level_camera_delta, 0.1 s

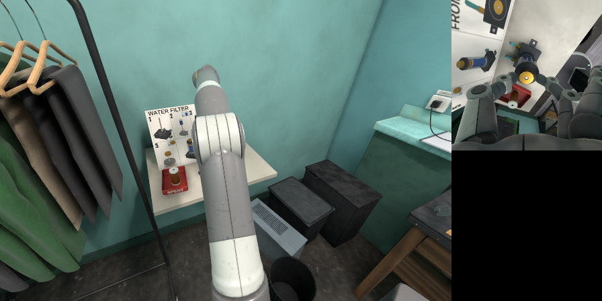R -73 438 724, 0 100 0, 71 0 -70, 35, tips 0 -30 176, 30 121 160, 0 28 178, -30 120 161. Base. Head -41 33. Camera 601, 0 55 83, 100 0 0

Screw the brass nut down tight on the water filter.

R500500500500451500501t500500500i500503497m500500500r500503497 B500500500 E501500
